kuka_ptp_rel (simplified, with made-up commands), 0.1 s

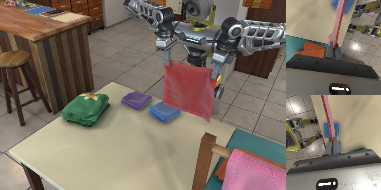R joints 130 12 -105 83 -47 83 -27, 406 25 1160, -1 14 -99, 100 6 0, 3. L joints 142 53 -119 102 -53 93 -43, 394 241 1160, 1 -14 -99, -100 -6 0, 4. Torso joints 414. Base. Camera 1286 509 1659, -68 -48 -56, -58 81 1

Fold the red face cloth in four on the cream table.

R: GRIP(2.2)
L: GRIP(5.4)
